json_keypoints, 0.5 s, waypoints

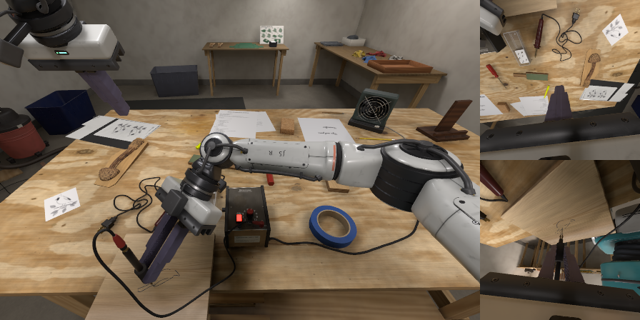R 307 171 85, -57 51 -64, -67 -74 0, 18. L 564 264 289, 43 1 -90, -2 100 0, 0. Base. Head 0 39. Camera 156 0 471, 78 0 -63, 0 -100 0
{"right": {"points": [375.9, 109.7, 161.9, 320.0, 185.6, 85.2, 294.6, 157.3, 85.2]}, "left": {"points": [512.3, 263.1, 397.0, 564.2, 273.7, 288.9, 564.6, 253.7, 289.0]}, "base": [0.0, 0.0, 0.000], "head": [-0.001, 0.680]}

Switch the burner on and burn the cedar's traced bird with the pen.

{"right": {"points": [373.3, 119.6, 161.1, 311.5, 188.8, 84.3, 298.2, 173.9, 84.3]}, "left": {"points": [512.3, 263.1, 397.0, 564.2, 273.9, 288.9, 564.6, 253.7, 288.9]}, "head": [0.000, 0.679]}
